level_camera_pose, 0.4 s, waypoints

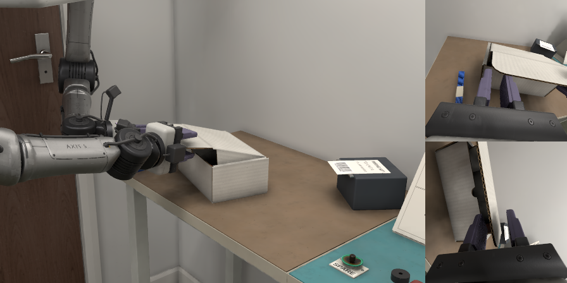R -57 350 1007, 59 15 80, 16 -98 7, 36. L -141 370 1128, 91 11 41, 41 -4 -91, 18. Base. Camera 480, 0 32 95, 100 0 0
R486588502559515580516402507036 L465592532591511541541496409018 B500500500

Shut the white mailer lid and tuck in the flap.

R485588502559515579517402507000
